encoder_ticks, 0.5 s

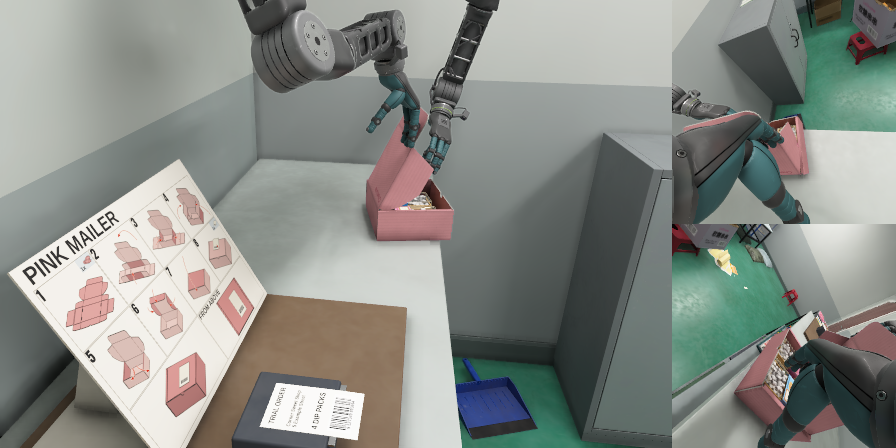R joints -35 68 -37 79 -50 50 -13, 40 -429 922, 26 32 -91, -71 70 4, 96, tips 15 -12 123, 21 106 124, 4 107 125, -12 107 122. L joints -26 2 -79 105 -17 -85 -35, -35 -133 1070, 13 35 -93, 31 88 38, 96, tips 15 12 123, 22 -105 125, 4 -106 125, -13 -107 121. Torso joints 695. Base. Camera -695 817 1358, 60 -69 -40, -75 -66 1
1646,2823,1631,2951,1478,2618,1899,96,15,-12,123,21,106,124,4,107,125,-12,107,122,1756,2066,1150,3241,1858,1081,1653,96,15,12,123,22,-105,125,4,-106,125,-13,-107,121,695,0,0,2048

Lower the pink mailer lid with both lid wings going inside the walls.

1661,2810,1625,2940,1466,2622,1905,57,15,12,124,21,83,126,4,83,125,-12,83,122,1756,2066,1150,3241,1858,1081,1653,96,15,12,123,22,-106,124,4,-106,125,-13,-107,122,695,0,0,2048
